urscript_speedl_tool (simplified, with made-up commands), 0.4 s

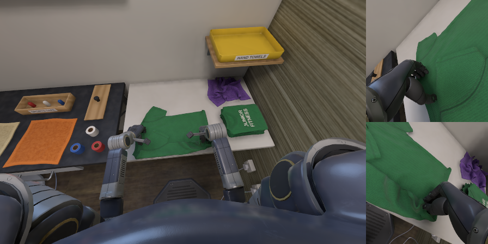R 112 703 282, 3 97 -26, -10 26 96, 0, tips 14 44 124, 21 53 126, 3 50 125, -13 47 122, -28 49 109. L -240 720 310, -1 100 0, -7 0 -100, 62, tips 15 -8 124, 21 -85 125, 4 -85 125, -13 -86 122, -27 -88 109. Base. Head -6 60. Camera 1536, 0 87 50, 100 0 0

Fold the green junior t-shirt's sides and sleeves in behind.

right: speedl(in_tool([-0.006, 0.000, -0.017, 0.00, 0.00, 0.00]), a=5)
right: rq_move(255)
right: set_thumb([0.000, 0.000, 0.000])
right: set_index([0.000, 0.000, 0.000])
right: set_middle([0.000, 0.000, 0.000])
right: set_ring([0.000, 0.000, 0.000])
right: set_little([0.000, 0.000, 0.000])
left: speedl(in_tool([-0.015, 0.000, 0.000, 0.00, 0.00, 0.00]), a=5)
left: rq_move(88)
left: set_thumb([0.000, 0.000, 0.000])
left: set_index([0.000, 0.000, 0.003])
left: set_middle([-0.003, -0.004, 0.003])
left: set_ring([0.000, 0.000, 0.000])
left: set_little([0.000, 0.000, 0.000])
set_base([0.000, 0.000, 0.000])
set_head([0.00, 0.00])
